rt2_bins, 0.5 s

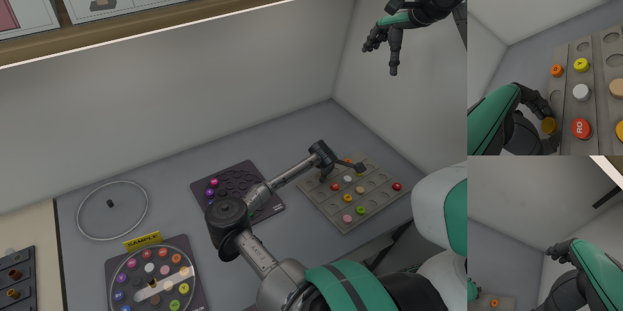R 570 -133 424, 0 0 -100, 100 0 0, 96, tips 15 -12 123, 21 106 124, 4 106 125, -13 107 122, -28 104 102. L 537 -48 30, 0 0 -100, -77 64 0, 33, tips 15 -23 124, 24 -71 126, 6 -71 126, -10 -40 66, -22 -39 59. Base. Camera -14 377 821, 66 -14 -73, -24 -97 -3

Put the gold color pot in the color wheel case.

0 128 128 128 128 128 128 0 128 128 128 128 128 128 128 128 128 128 128 128 128 128 128 128 128 126 128 128 130 239 128 123 128 128 133 128 128 133 128 128 128 128 128 128 128 128 128 128
